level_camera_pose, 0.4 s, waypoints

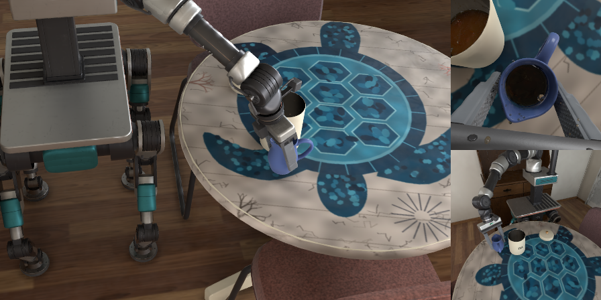R 196 1169 1145, 28 95 16, 52 -1 -86, 75. Camera 1961, 3 71 70, 100 -5 0
R549792536528595516552499414075

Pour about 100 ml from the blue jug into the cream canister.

R548799537528595516552499414064
